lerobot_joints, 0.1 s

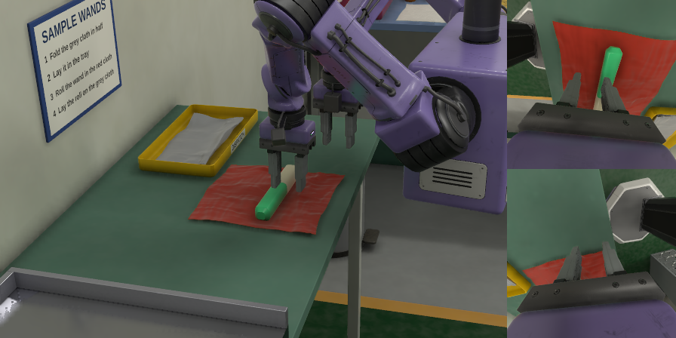R joints 123 39 64 132 -49 -85 18, 340 -96 872, 0 -1 -100, -100 -1 0, 40. L joints 146 24 39 129 -39 -57 -3, 365 110 865, 1 -1 -100, 100 5 1, 39. Torso joints 650. Base. Camera -203 1374 1559, 41 -80 -43, -90 -43 -4
{"right_j1.pos": 122.5, "right_j2.pos": 38.9, "right_j3.pos": 63.6, "right_j4.pos": 132.1, "right_j5.pos": -49.5, "right_j6.pos": -84.6, "right_j7.pos": 18.4, "right_grip.pos": 43, "left_j1.pos": 146.0, "left_j2.pos": 24.1, "left_j3.pos": 39.1, "left_j4.pos": 129.4, "left_j5.pos": -39.4, "left_j6.pos": -57.0, "left_j7.pos": -3.5, "left_grip.pos": 42, "t1.pos": 649.7, "forward.pos": 0.0, "left.pos": 0.0, "turn_left.pos": 0.0}

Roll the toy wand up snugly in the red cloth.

{"right_j1.pos": 121.3, "right_j2.pos": 36.0, "right_j3.pos": 64.5, "right_j4.pos": 131.6, "right_j5.pos": -50.6, "right_j6.pos": -82.8, "right_j7.pos": 20.2, "right_grip.pos": 43, "left_j1.pos": 150.7, "left_j2.pos": 29.0, "left_j3.pos": 36.1, "left_j4.pos": 136.5, "left_j5.pos": -41.1, "left_j6.pos": -57.4, "left_j7.pos": -4.8, "left_grip.pos": 42, "t1.pos": 649.7, "forward.pos": -0.1, "left.pos": 0.0, "turn_left.pos": 0.0}
